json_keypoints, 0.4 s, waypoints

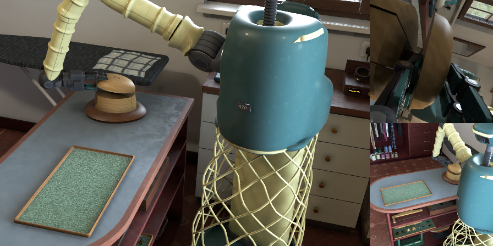R 121 -728 953, -71 70 -10, -7 7 100, 36. Base. Camera 1674 598 1917, -75 -43 -50, -53 85 5
{"arm": {"points": [205.6, -811.5, 964.8, 122.5, -729.6, 925.0, 118.8, -725.5, 981.0]}, "base": [0.0, 0.0, 0.000]}

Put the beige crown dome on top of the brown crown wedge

{"arm": {"points": [205.2, -811.9, 960.2, 122.3, -728.9, 925.9, 119.0, -726.1, 972.0]}, "base": [0.0, 0.0, 0.001]}
